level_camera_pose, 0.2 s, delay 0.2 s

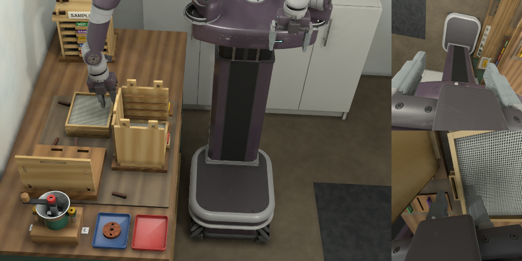R -263 1350 1415, 17 98 -1, -98 17 3, 34. L 327 1044 1374, 0 100 0, -100 0 3, 94. Base. Camera 1457, 3 72 69, 100 -3 0
R434837604517598499402517503034 L582761594500600500400500503094 B500500500

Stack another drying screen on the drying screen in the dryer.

R435843604517598500402517504034
